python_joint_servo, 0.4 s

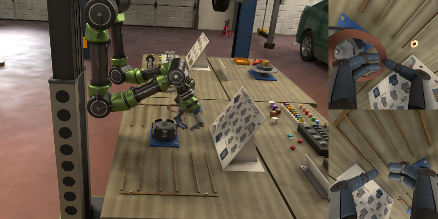R joints -2 -8 126 -20 -83 -152, 448 -244 1007, 0 0 -100, -87 50 0, 19, tips 0 -18 130, 12 17 131, -12 18 131. L joints -27 -1 113 -35 -90 -125, 464 93 971, 0 0 -100, 83 56 0, 7, tips 0 10 129, 12 -15 131, -12 -13 131. Torso joints 735. Base. Camera 295 -1529 1650, 3 92 -40, 100 -1 5
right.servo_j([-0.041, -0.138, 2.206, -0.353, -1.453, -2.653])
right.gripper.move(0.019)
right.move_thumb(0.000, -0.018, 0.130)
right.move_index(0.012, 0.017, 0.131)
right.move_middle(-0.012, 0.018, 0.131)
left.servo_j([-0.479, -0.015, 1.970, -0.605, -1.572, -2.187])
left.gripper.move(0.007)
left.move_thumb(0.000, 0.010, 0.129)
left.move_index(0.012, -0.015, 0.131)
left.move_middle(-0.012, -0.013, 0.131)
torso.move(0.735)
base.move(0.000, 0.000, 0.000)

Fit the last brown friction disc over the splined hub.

right.servo_j([-0.041, -0.137, 2.205, -0.353, -1.454, -2.653])
right.gripper.move(0.018)
right.move_middle(-0.012, 0.017, 0.131)
left.servo_j([-0.691, -0.103, 1.981, -0.627, -1.552, -2.087])
left.gripper.move(0.000)
left.move_thumb(0.000, -0.005, 0.119)
left.move_index(0.012, 0.000, 0.121)
left.move_middle(-0.012, 0.001, 0.122)
